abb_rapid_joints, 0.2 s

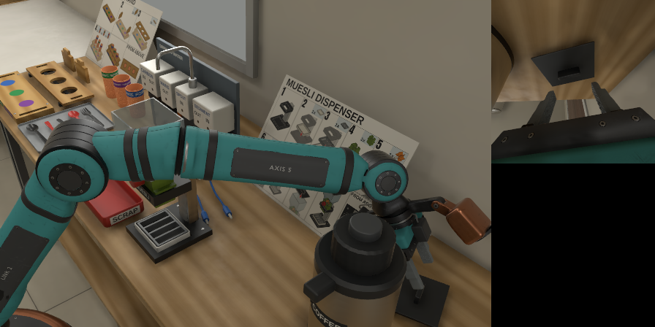R joints 28 30 70 -19 54 40, 901 -520 81, 26 -44 -86, 87 49 1, 68. Base. Camera 245 -946 835, 42 71 -57, 86 -51 0
MoveAbsJ [28.3,30.1,70.1,-19.4,54.1,40.2], vmax, fine, tool0;
g_MoveTo 68.0;
Set_base [0.0,0.0,0.0];

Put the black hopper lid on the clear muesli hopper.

MoveAbsJ [28.3,30.1,71.5,-20.6,52.0,40.7], vmax, fine, tool0;
Set_base [0.0,0.2,0.0];
